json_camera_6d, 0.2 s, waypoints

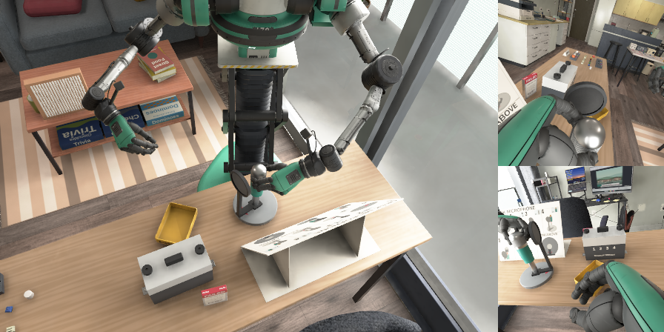R -311 -71 1175, 67 31 68, 23 78 -58, 11, tips 15 34 125, 24 59 125, 6 60 126, -10 40 66, -21 39 59. L 35 29 1119, -65 -1 76, 60 -61 51, 39, tips 18 -19 124, 21 -74 126, 8 -73 125, -10 -43 56, -22 -42 51. Base. Camera 1109, 4 -59 -80
{"right": {"position": [-0.311, -0.071, 1.175], "rotation": [0.710, -0.540, -0.452, 0.225, 0.782, -0.581], "gripper": 0.011, "thumb": [0.015, 0.034, 0.125], "index": [0.024, 0.059, 0.125], "middle": [0.006, 0.060, 0.126], "ring": [-0.010, 0.040, 0.066], "little": [-0.021, 0.039, 0.059]}, "left": {"position": [0.035, 0.029, 1.119], "rotation": [-0.461, -0.790, -0.404, 0.601, -0.613, 0.513], "gripper": 0.039, "thumb": [0.018, -0.019, 0.124], "index": [0.021, -0.074, 0.126], "middle": [0.008, -0.073, 0.125], "ring": [-0.010, -0.043, 0.056], "little": [-0.022, -0.042, 0.051]}, "base": [0.000, 0.000, 0.000]}

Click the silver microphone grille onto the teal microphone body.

{"right": {"position": [-0.312, -0.070, 1.175], "rotation": [0.710, -0.540, -0.452, 0.225, 0.783, -0.580], "gripper": 0.011, "thumb": [0.015, 0.034, 0.125], "index": [0.024, 0.059, 0.126], "middle": [0.006, 0.060, 0.125], "ring": [-0.010, 0.040, 0.066], "little": [-0.021, 0.039, 0.059]}, "left": {"position": [0.034, 0.029, 1.118], "rotation": [-0.460, -0.790, -0.405, 0.600, -0.613, 0.514], "gripper": 0.024, "thumb": [0.024, -0.075, 0.094], "index": [0.020, -0.043, 0.114], "middle": [0.006, -0.045, 0.112], "ring": [-0.010, -0.043, 0.056], "little": [-0.021, -0.042, 0.051]}, "base": [0.000, 0.000, 0.000]}
